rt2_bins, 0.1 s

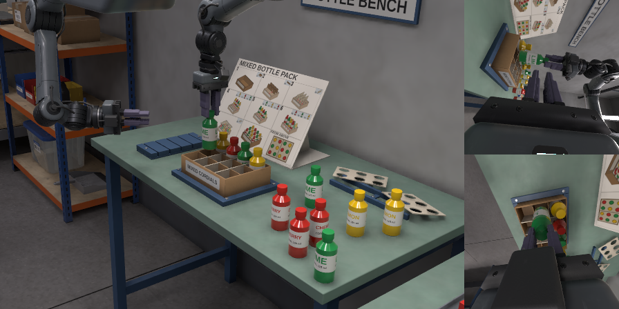R 346 105 198, 0 0 -100, 100 0 0, 25. L 200 236 170, 82 -57 0, 0 0 100, 14. Base. Camera -601 -1205 704, 58 73 -37, 79 -61 3

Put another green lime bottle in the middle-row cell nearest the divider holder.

0 128 128 120 128 128 128 214 128 128 128 128 128 128 218 128 128 128
